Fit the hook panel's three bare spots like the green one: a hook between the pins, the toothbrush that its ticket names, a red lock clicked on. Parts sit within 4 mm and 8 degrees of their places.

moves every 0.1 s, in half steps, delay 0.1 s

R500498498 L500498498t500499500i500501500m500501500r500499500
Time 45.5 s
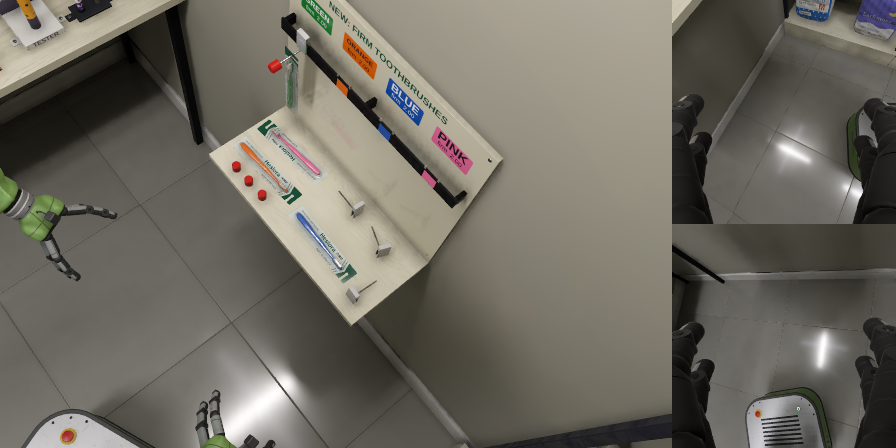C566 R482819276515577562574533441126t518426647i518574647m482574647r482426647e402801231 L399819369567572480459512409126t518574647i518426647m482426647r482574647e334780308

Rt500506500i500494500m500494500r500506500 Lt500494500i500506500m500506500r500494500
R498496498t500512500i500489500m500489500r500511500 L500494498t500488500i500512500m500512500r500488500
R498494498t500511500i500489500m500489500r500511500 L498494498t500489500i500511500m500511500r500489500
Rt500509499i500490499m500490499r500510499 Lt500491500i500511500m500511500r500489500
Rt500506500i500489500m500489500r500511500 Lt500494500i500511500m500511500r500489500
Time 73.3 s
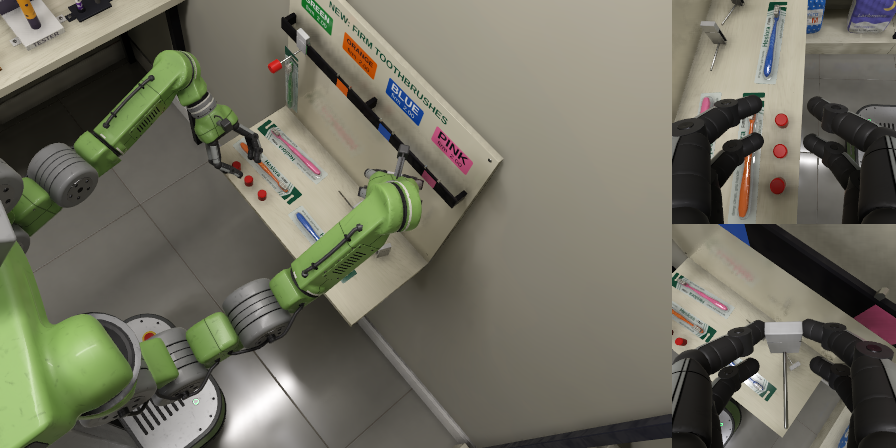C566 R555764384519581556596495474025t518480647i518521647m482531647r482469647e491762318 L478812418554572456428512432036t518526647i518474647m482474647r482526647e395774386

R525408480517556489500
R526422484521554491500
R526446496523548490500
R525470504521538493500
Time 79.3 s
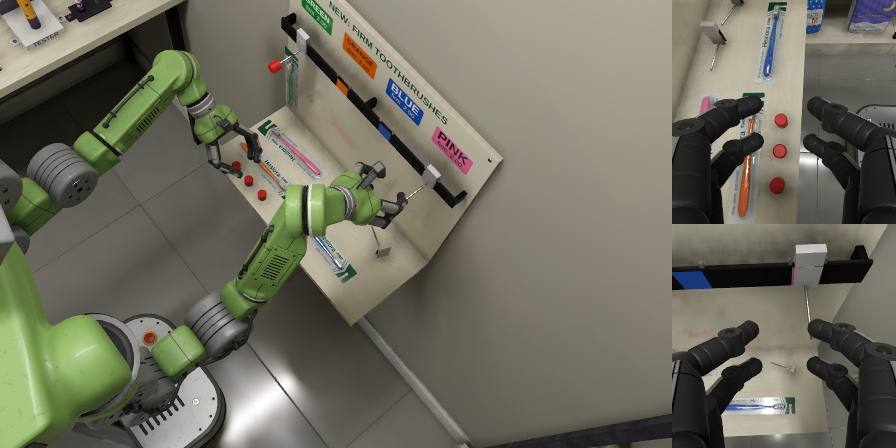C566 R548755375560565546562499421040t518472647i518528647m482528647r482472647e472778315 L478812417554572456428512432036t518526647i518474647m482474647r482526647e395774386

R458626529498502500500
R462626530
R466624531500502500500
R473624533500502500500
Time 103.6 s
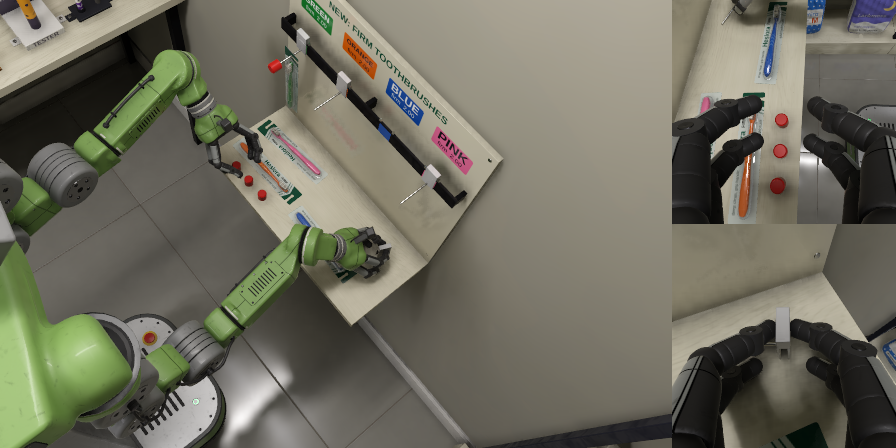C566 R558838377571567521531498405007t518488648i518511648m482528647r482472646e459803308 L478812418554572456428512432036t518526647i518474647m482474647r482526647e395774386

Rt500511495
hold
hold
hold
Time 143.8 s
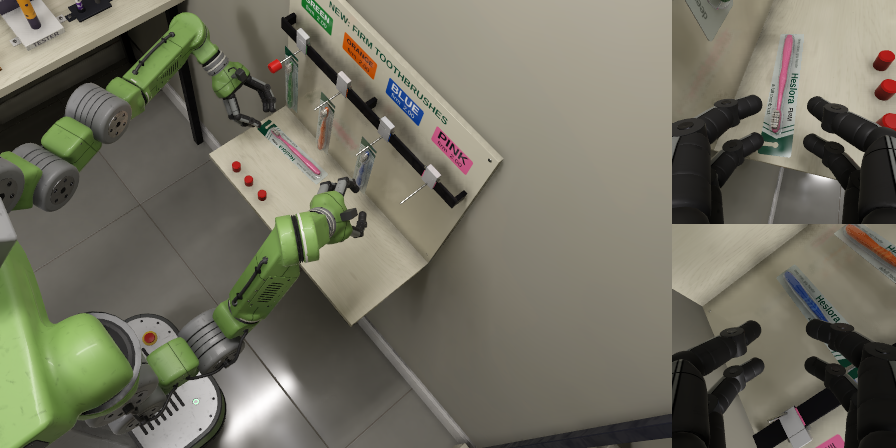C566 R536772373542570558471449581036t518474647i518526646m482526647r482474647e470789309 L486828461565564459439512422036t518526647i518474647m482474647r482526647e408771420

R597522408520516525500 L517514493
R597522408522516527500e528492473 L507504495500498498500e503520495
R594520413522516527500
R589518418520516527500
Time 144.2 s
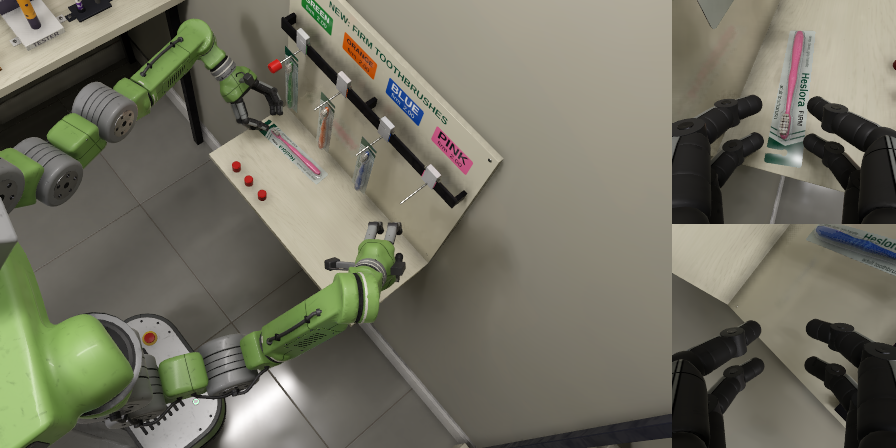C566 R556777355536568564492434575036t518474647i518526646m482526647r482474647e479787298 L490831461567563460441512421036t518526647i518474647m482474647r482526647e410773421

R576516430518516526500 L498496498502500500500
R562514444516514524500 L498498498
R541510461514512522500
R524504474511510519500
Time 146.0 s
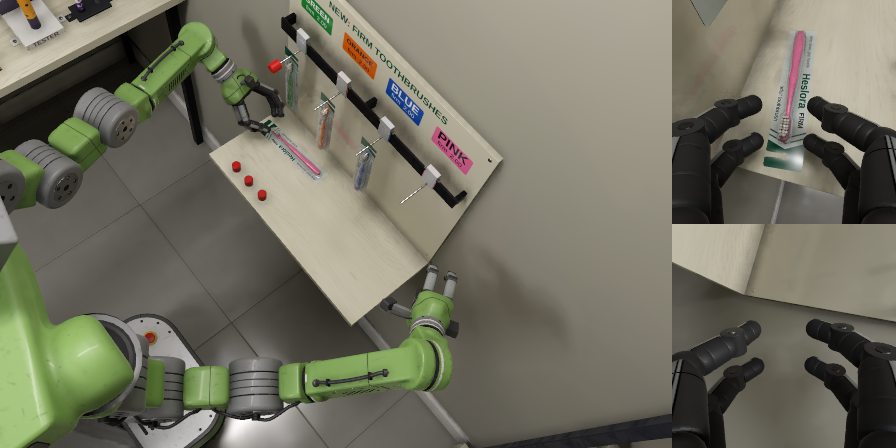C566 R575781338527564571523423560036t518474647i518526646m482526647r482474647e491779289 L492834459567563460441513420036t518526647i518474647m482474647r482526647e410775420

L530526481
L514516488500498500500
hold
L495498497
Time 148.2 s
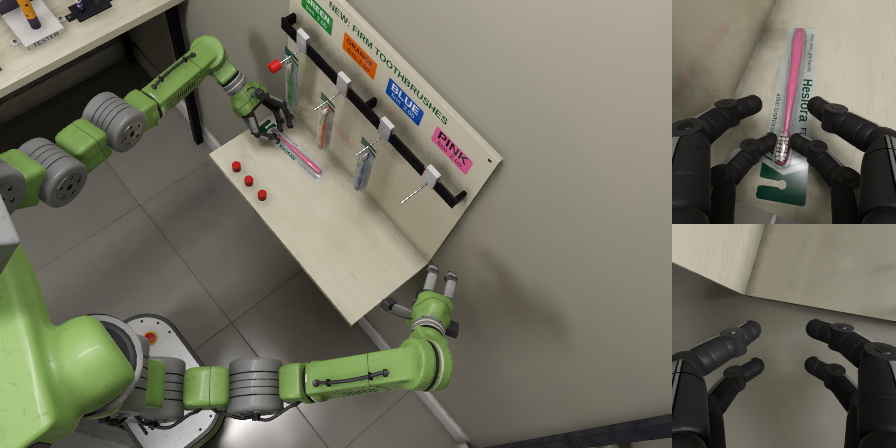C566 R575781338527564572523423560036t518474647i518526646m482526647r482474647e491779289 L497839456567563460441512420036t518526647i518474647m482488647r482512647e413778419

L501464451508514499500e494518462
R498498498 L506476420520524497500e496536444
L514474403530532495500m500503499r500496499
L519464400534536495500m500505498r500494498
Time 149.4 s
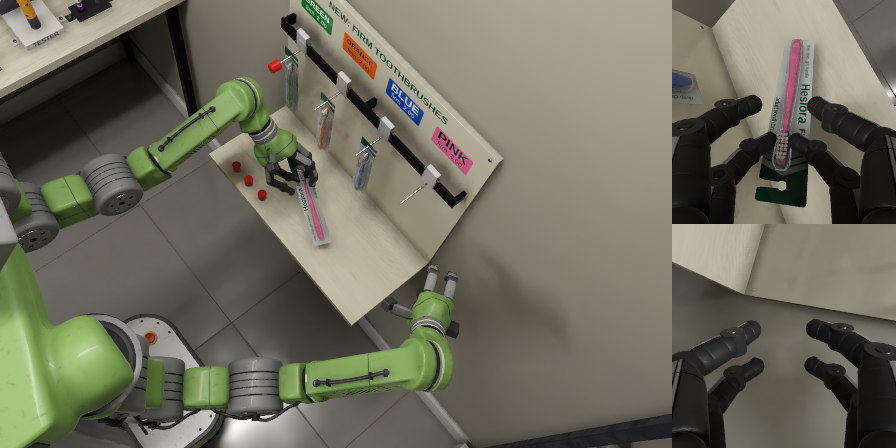C566 R575781338527564572523423560036t518474647i518526646m482526647r482474647e491779289 L512810406552581472415551487036t518526647i518474647m482488648r482512647e415784387

L544426414543530489500m500508496r500494497
L542426417543530491500m500511495r500491496
L542428417545530491500m500512495r500487495
L544430418545528491500m500513494r500485494
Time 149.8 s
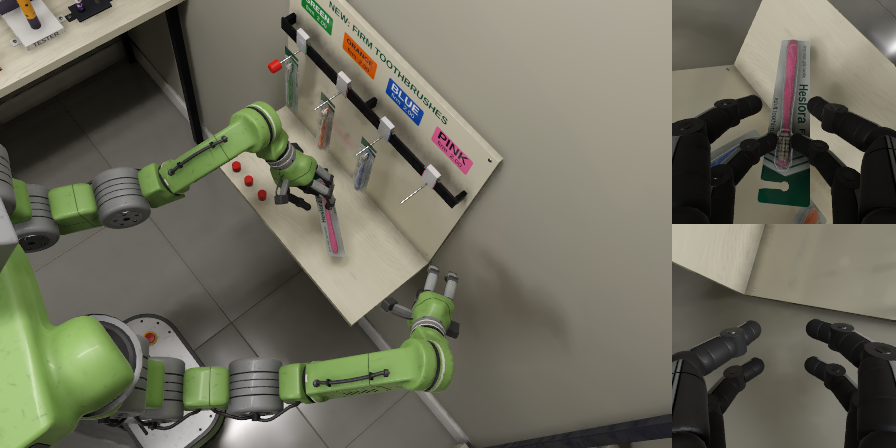C566 R575781338527564572523423560036t518474647i518526646m482526647r482474647e491779289 L520798391552584485418554517036t518526647i518474647m482489647r482513647e422780378

L545434420547528493500
L545436424549528492500
L546440428553528492500
L545446435553528492500
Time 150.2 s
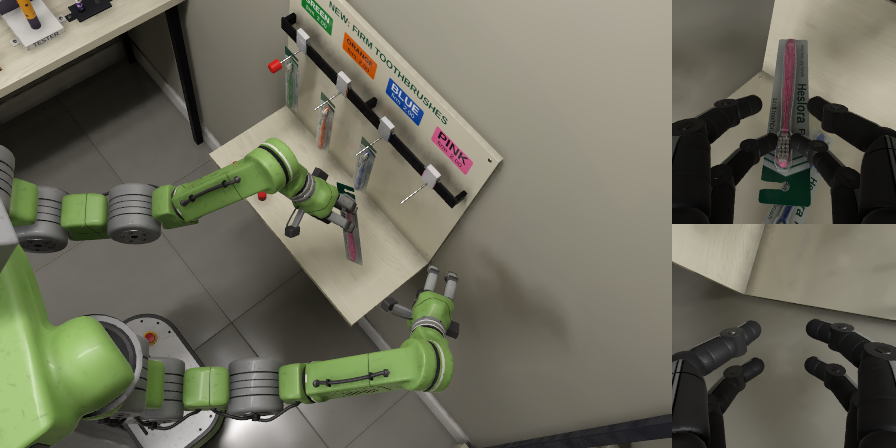C566 R575781338527564572523423560036t518474647i518526646m482526647r482474647e491779289 L531783374556583505429545555036t518526647i518474647m482489646r482513647e431774367

L544456443554528494500
L544468455552526494500
L543478475544522495500
L540488494532516497500
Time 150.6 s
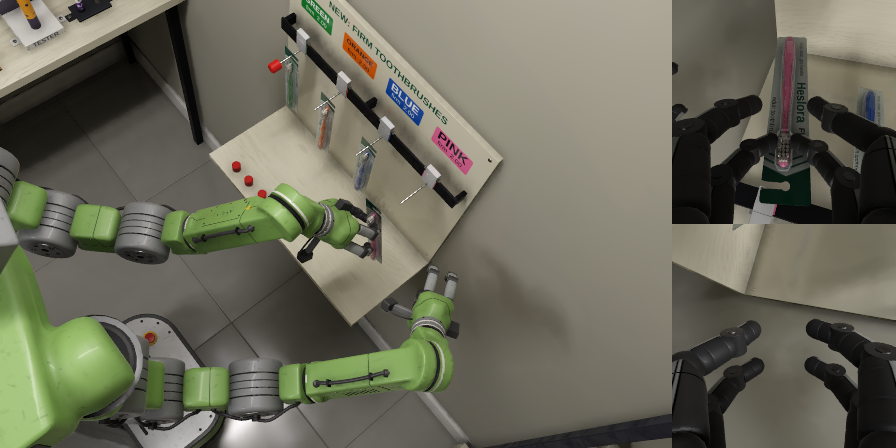C566 R575781337527564572523423560036t518474647i518526646m482526647r482474647e491779289 L541774363561575524444521580036t518526647i518474647m482489646r482513647e438770356

L534494511518508497500
L527500518
L513498516
hold
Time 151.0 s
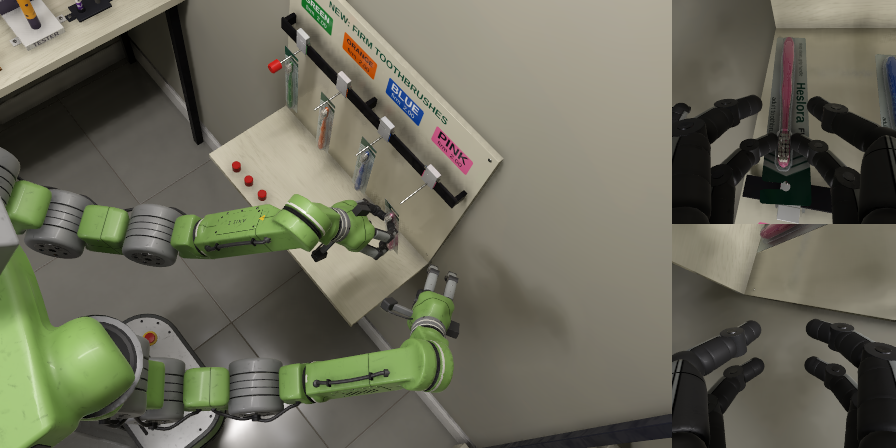C566 R576781338527564572523423560036t518474647i518526646m482526647r482474647e491779289 L549774365563572529448512584036t518526647i518474647m482489646r482513647e442767354

L496498501
hold
L496498501500500500500
L498496502501496508500
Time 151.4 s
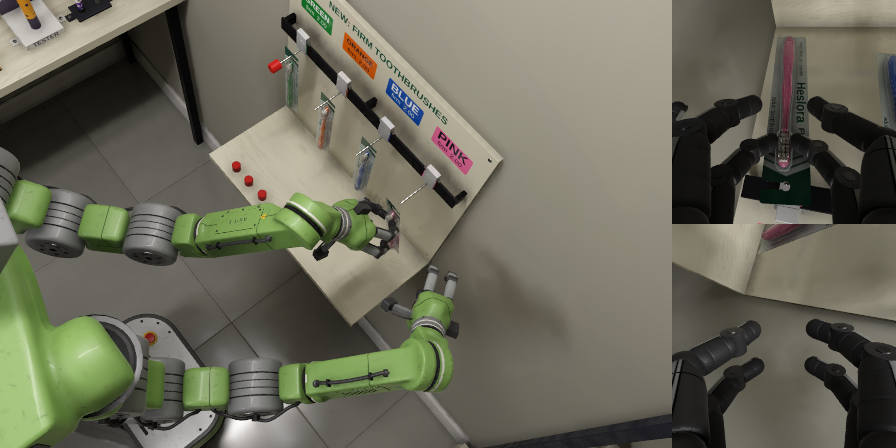C566 R575781337527564572523423560036t518474647i518526646m482526647r482474647e491779289 L549773365564572529448513584036t518526647i518474647m482489646r482513647e442767355

L498496502504492514500e525468492
L500496500504490516500
L500500500504490516500
L498496500
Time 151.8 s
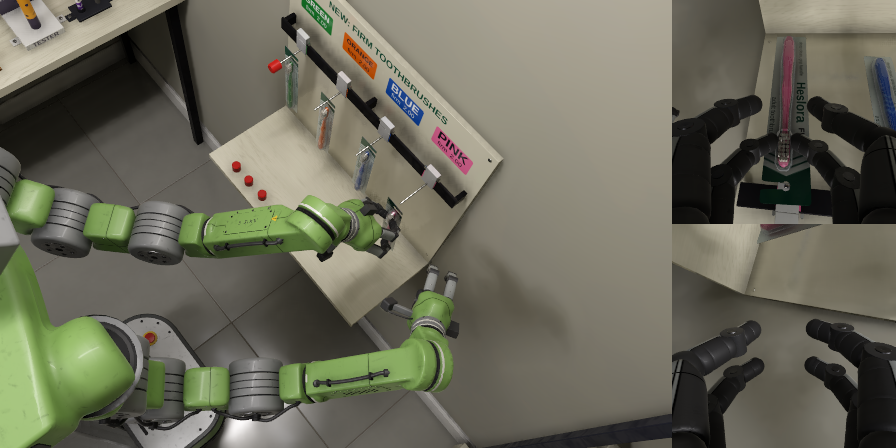C566 R576782338527564571523423560036t518474647i518526646m482526647r482474647e491779289 L549774366555576533443506582036t518526647i518474647m482489646r482513647e445762353

L494498501501498504500
hold
hold
hold
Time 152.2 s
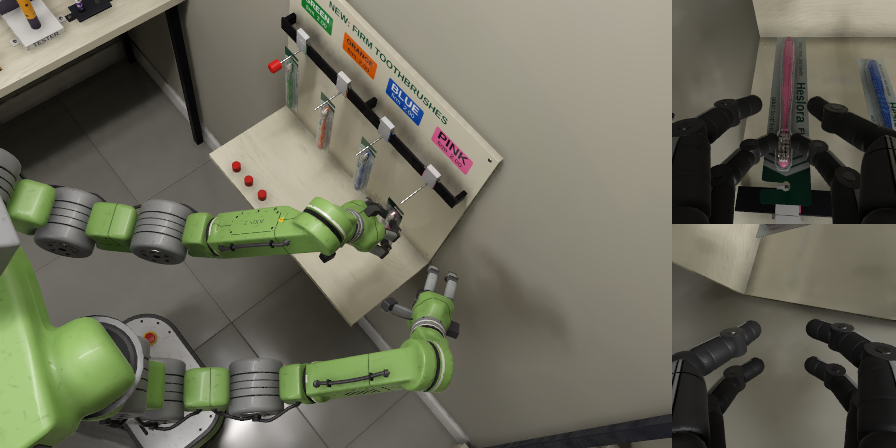C566 R575781338527564572523423560036t518474647i518526646m482526647r482474647e491779289 L549773366552578535441503581036t518526647i518474647m482489646r482513647e447759353

hold
hold
L496498501
hold
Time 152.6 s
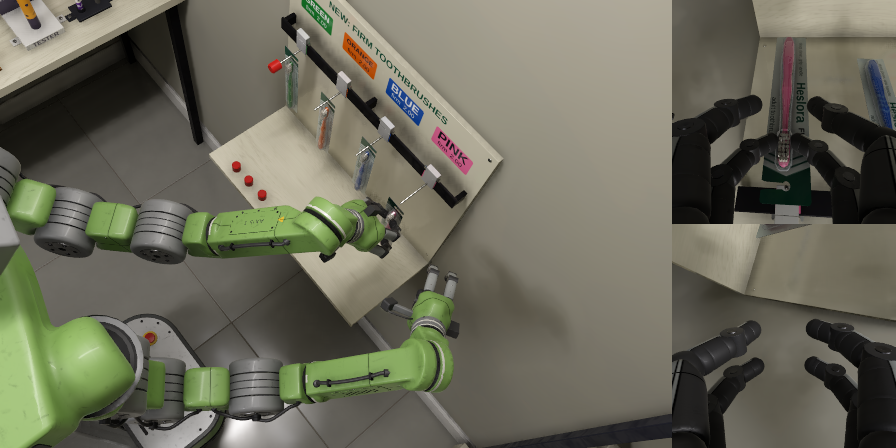C566 R576781338527564572523423560036t518474647i518526646m482526647r482474647e491779289 L549774366552578535441503581036t518526647i518474647m482489646r482513647e447759353

hold
L499496504500498500500
L501496506
L505496509
L510500511
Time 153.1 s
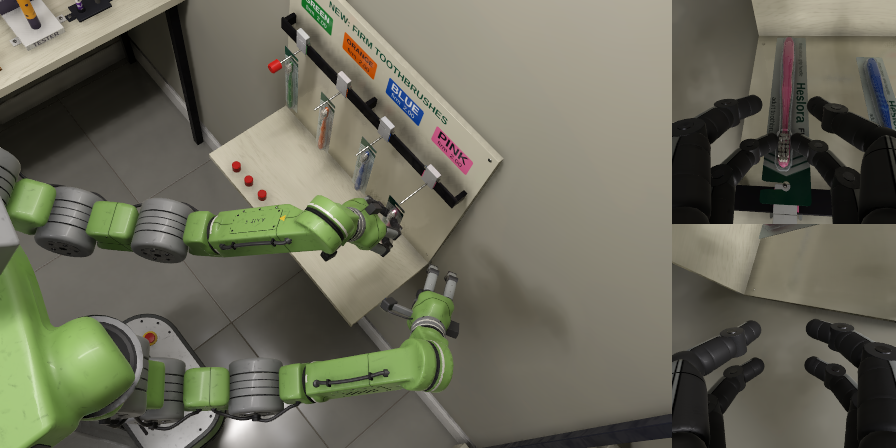C566 R575781338527564572523423560036t518474647i518526646m482526647r482474647e491779289 L550773367552578535440503580036t518526647i518474647m482489646r482513647e448758353

L515500516
L519498519500500500500
L521498521
L519496521
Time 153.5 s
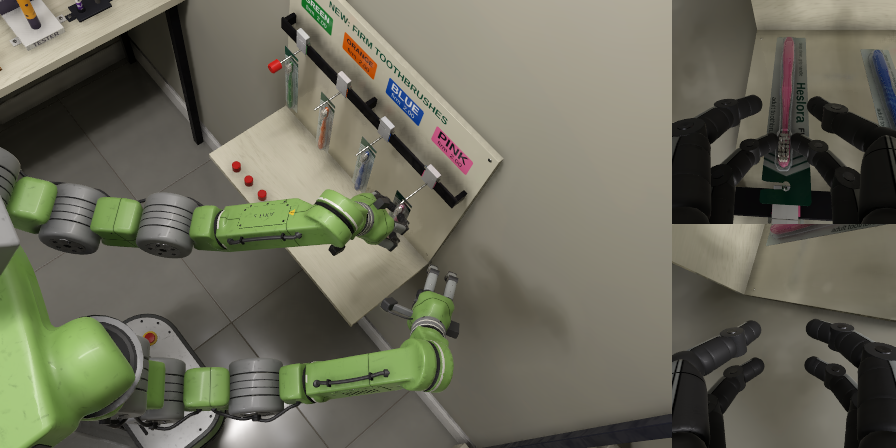C566 R575781338527564572523423560036t518474647i518526646m482526647r482474647e491779289 L554773370551578535440503580036t518526647i518474647m482489646r482513647e450755354

L517498518
L512498512
L505498507
hold
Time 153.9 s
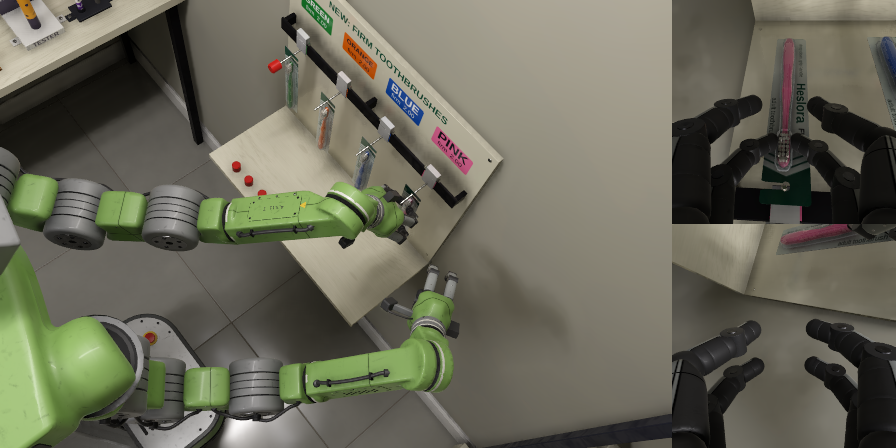C566 R576781338527564572523423560036t518474647i518526646m482526647r482474647e491779289 L558773373551578535440503580036t518526647i518474647m482489646r482513647e453751356

hold
hold
hold
Lm500490500r500510500
Lm500490498r500512499
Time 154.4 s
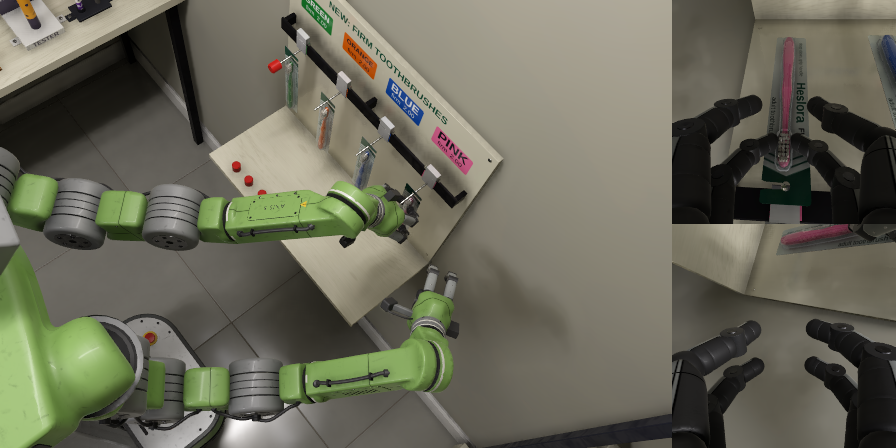C566 R575781338527564572523423560036t518474647i518526646m482526647r482474647e491779289 L558773373551578535440503580036t518526647i518474647m482489646r482513647e453751356

Lm500491498
Lm500487500r500511500
Lm500492501r500505500
Lm500496502r500502500
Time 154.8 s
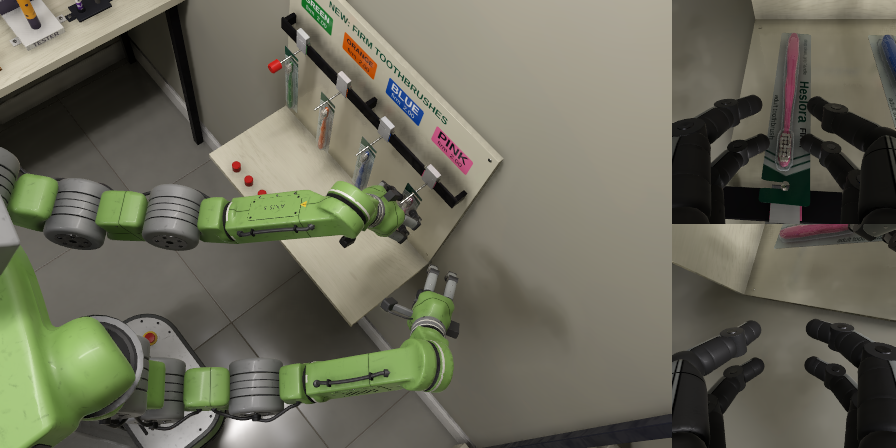C566 R575781338527564572523423560036t518474647i518526646m482526647r482474647e491779289 L558773373551578535440503580036t518526647i518474647m482478645r482525646e453751356

Lr500499500
hold
hold
hold
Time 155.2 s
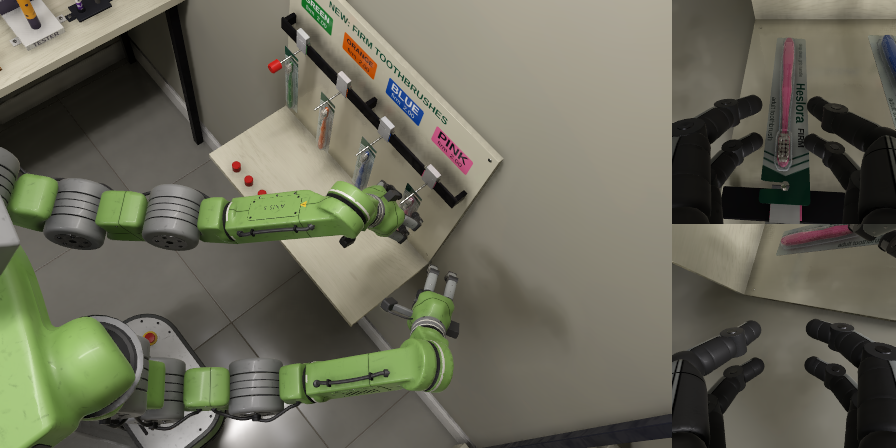C566 R575781338527564572523423560036t518474647i518526646m482526647r482474647e491779289 L558773373551578535440503580036t518526647i518474647m482473647r482526647e453751356

hold
hold
hold
hold
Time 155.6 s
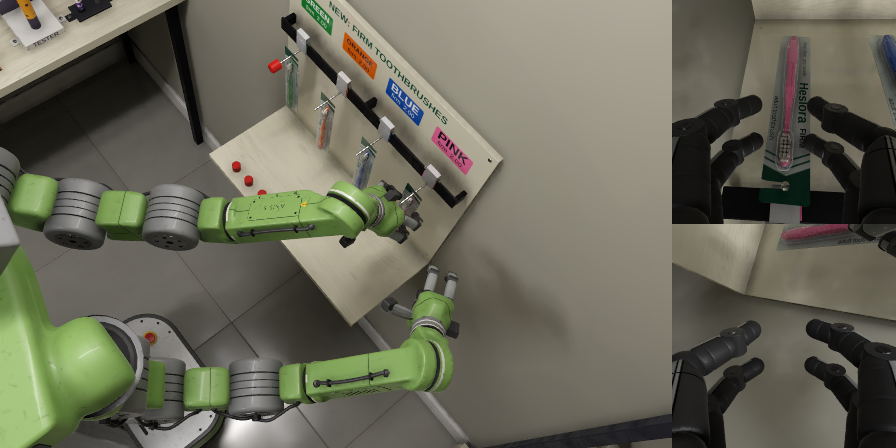C566 R575781338527564572523423560036t518474647i518526646m482526647r482474647e491779289 L558773373551578535440503580036t518526647i518474647m482474647r482526647e453751356

hold
hold
hold
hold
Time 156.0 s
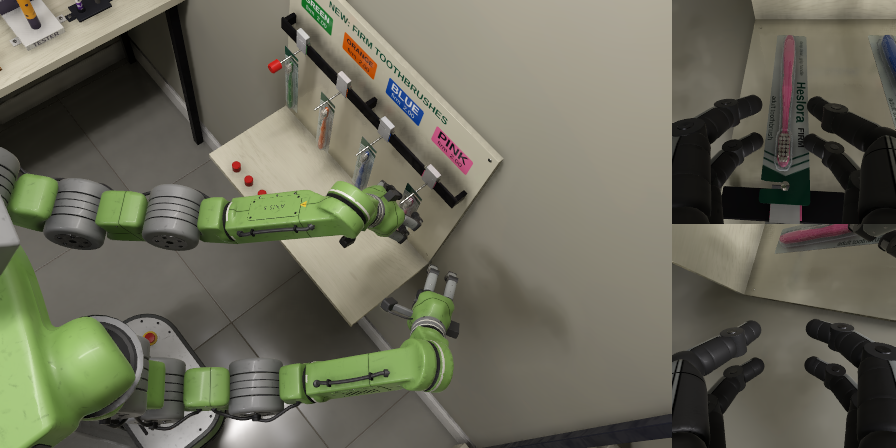C566 R575781338527564572523423560036t518474647i518526646m482526647r482474647e491779289 L558773373551578535440503580036t518526647i518474647m482474647r482526647e453751356

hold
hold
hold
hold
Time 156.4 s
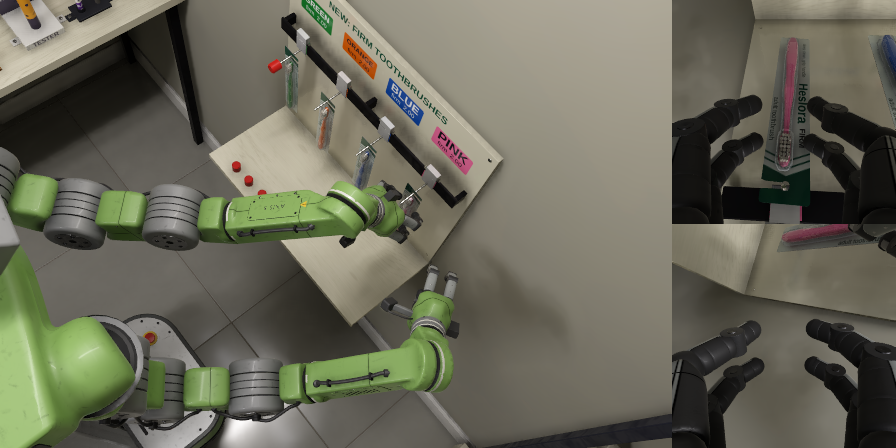C566 R575781338527564572523423560036t518474647i518526646m482526647r482474647e491779289 L558773373551578535440503580036t518526647i518474647m482474647r482526647e453751356

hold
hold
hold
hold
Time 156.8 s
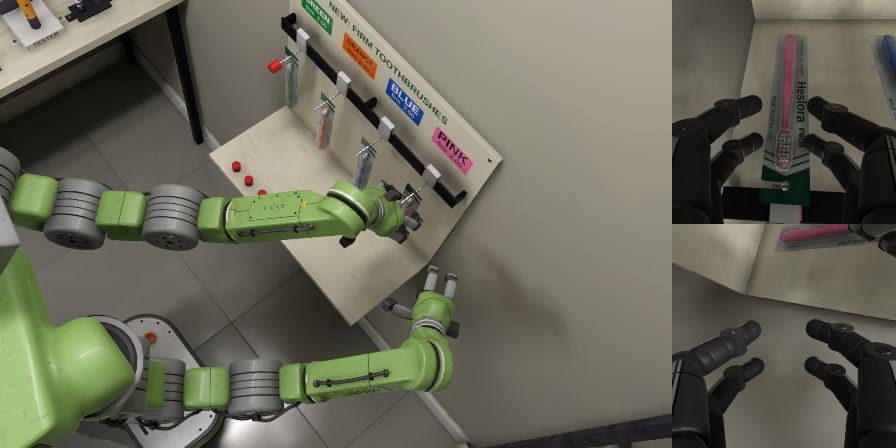C566 R575781338527564572523423560036t518474647i518526646m482526647r482474647e491779289 L558773373551578535440503580036t518526647i518474647m482474647r482526647e453751356

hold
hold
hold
L480488489
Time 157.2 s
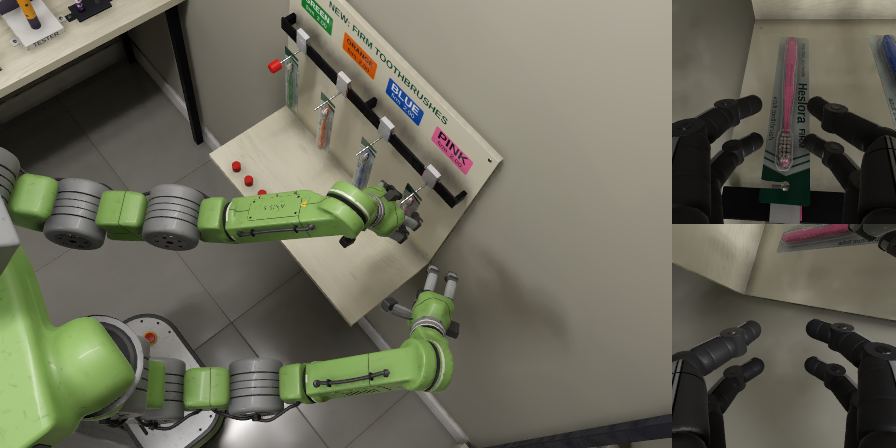C566 R575781338527564572523423560036t518474647i518526646m482526647r482474647e491779289 L558773373551578535440503580036t518526647i518474647m482474647r482526647e453751356

L460478476
L439466461500504502500
L425462459501508506500
L415474489500520510500
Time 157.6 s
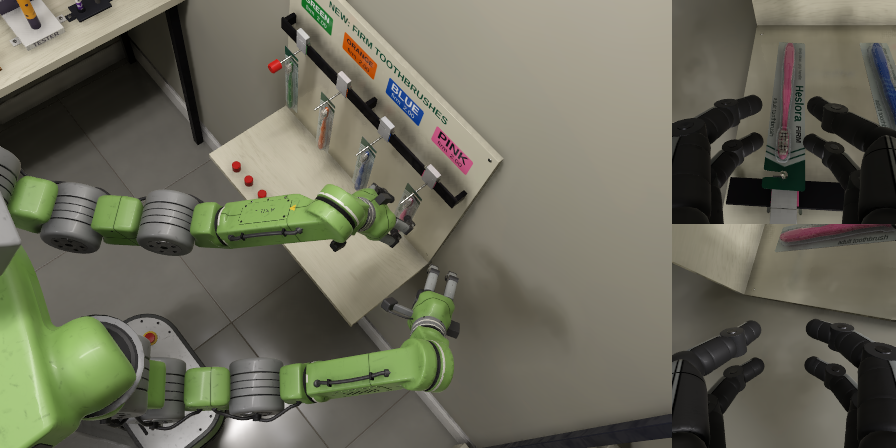C566 R576782338527564572523423560036t518474647i518526646m482526647r482474647e491779289 L552770369552578535441503581036t518526647i518474647m482474647r482526647e449754354

L415496527500530514500
Re502498500 L420520561498534516500e463548548
L424534574498532516500
L425546580500532514500
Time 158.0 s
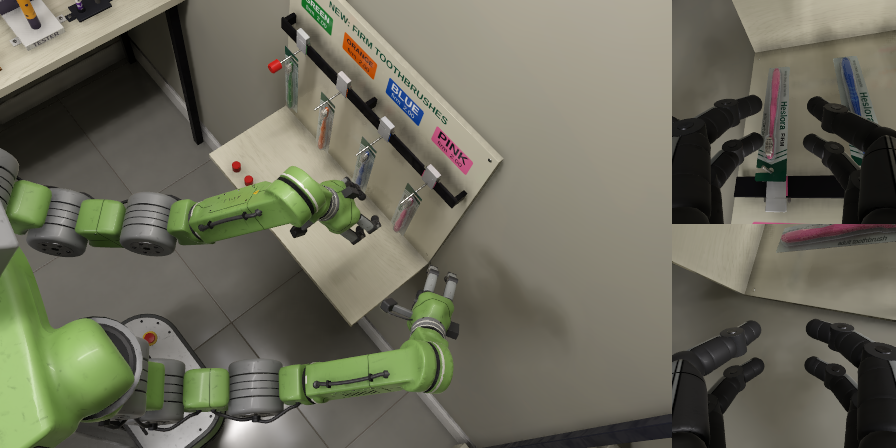C566 R575781337527564572523423560036t518474647i518526646m482526647r482474647e491779289 L538767370551581527454499589036t518526647i518474647m482474647r482526647e441762359

L423552579500530512500
L421560577500530512500
L422564575500530510500
L422570575499530508500
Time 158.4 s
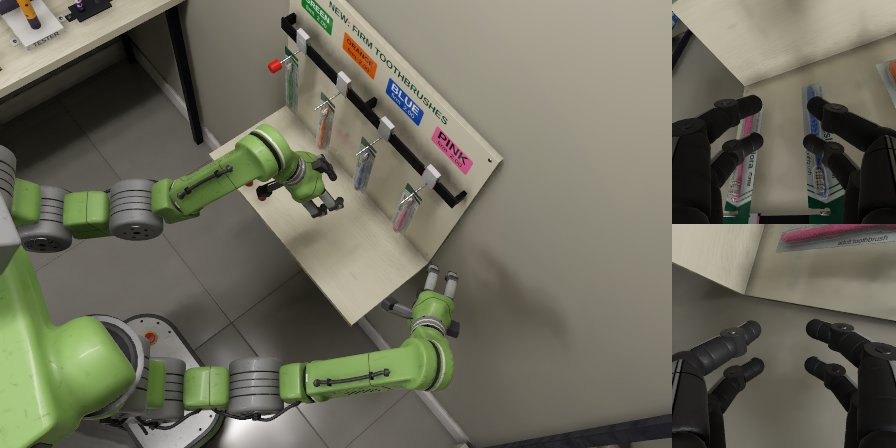C566 R576781338527564572523423560036t518474647i518526646m482526647r482474647e491779289 L521779387548586514477496597036t518526647i518474647m482474647r482526647e430773369

L424576572497530509500
L425578566497528509500
L428580561499528506500
L430584555499528504500
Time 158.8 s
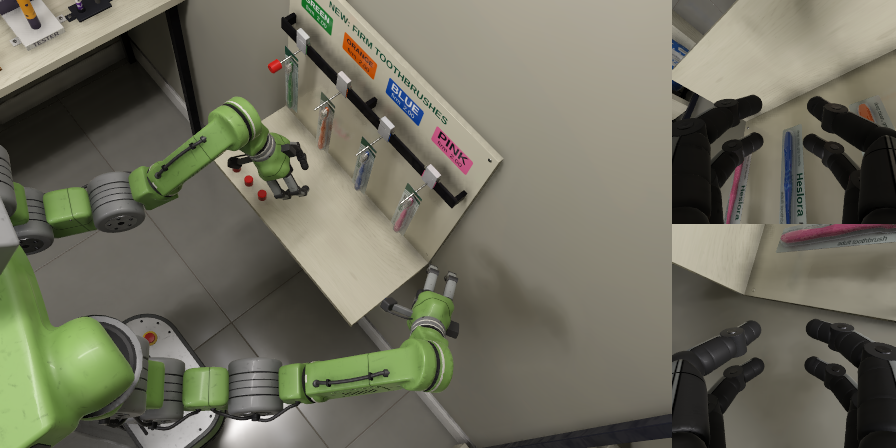C566 R575781338527564572523423560036t518474647i518526646m482526647r482474647e491779289 L506794401546589503499497600036t518526647i518474647m482474647r482526647e417783377

L433586549499528504500
L438588542499526504500
L447584536499526504500
L461578526498524502500
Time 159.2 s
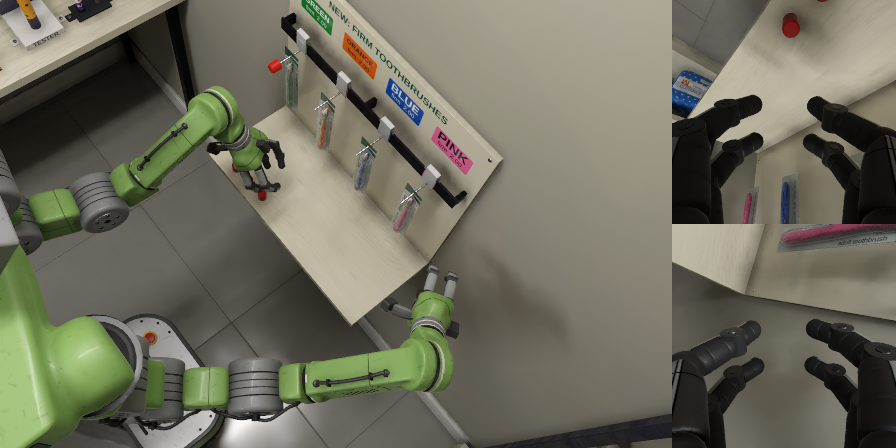C566 R575781338527564572523423560036t518474647i518526646m482526647r482474647e491779289 L494810410544590495516498599036t518526647i518474647m482474647r482526647e407793381

L474568516498520502500
L489554508500516502500
L500540502500510500500
L502522500500506500500
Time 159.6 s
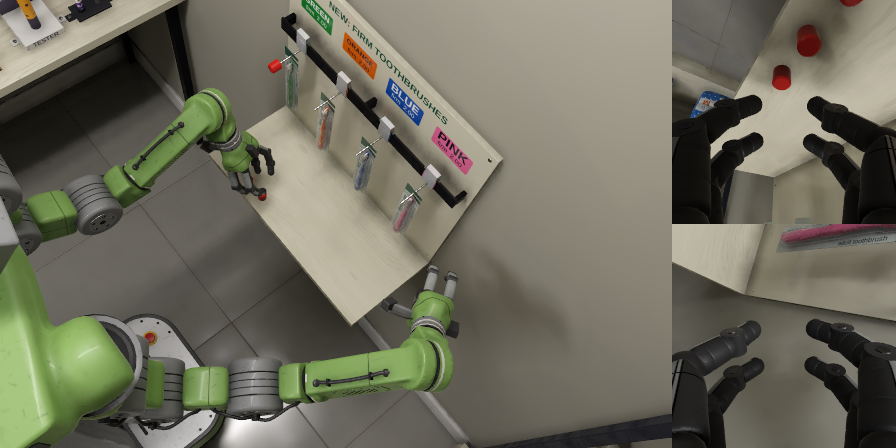C566 R575781338527564572523423560036t518474647i518526646m482526647r482474647e491779289 L487826415540591486533500594036t518526647i518474647m482474647r482526647e403798382

hold
L498498498
hold
hold
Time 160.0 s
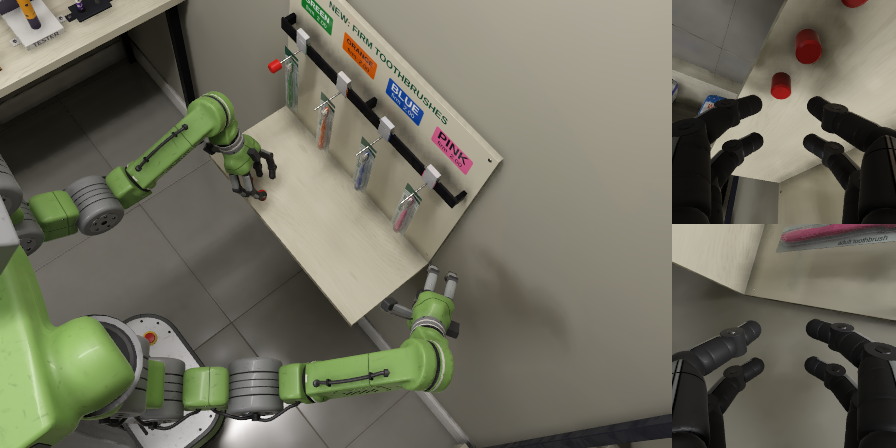C566 R575781338527564572523423560036t518474647i518526646m482526647r482474647e491779289 L487829415540591485536500593036t518526647i518474647m482474647r482526647e403799382

hold
Re496492501 L505520495500498500500e499496496
L514542488
L516548487
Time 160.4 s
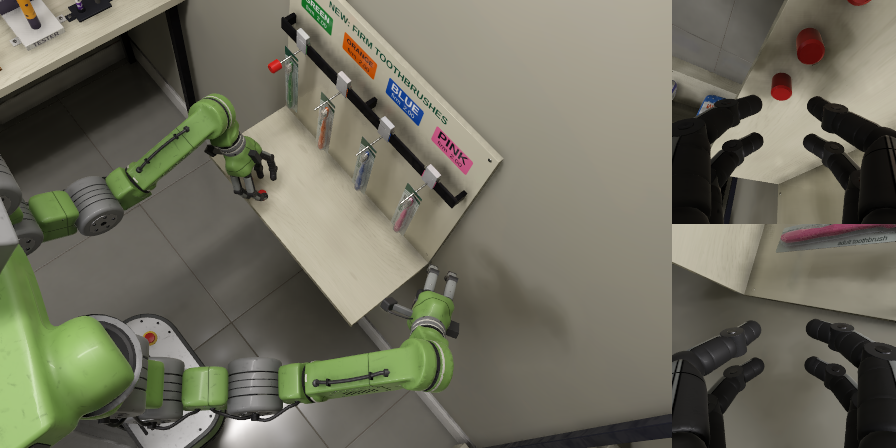C566 R575781338527564572523423560036t518474647i518526646m482526647r482474647e491778289 L488832414539591485535500594036t518526647i518474647m482474647r482526647e403798382

L515540490
L508520497
L502508498
hold
